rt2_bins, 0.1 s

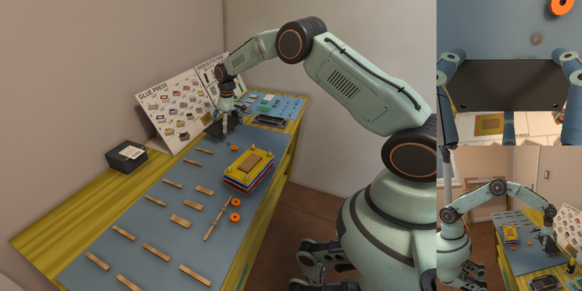R 573 -230 75, 1 0 -100, 64 77 1, 130, tips 0 -72 148, 62 35 148, -66 37 147. Base. Camera 160 536 575, 43 -70 -58, -87 -49 -5

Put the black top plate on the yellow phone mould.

0 115 140 134 128 129 129 51 128 128 128 128 128 128 128 128 128 128 128 128
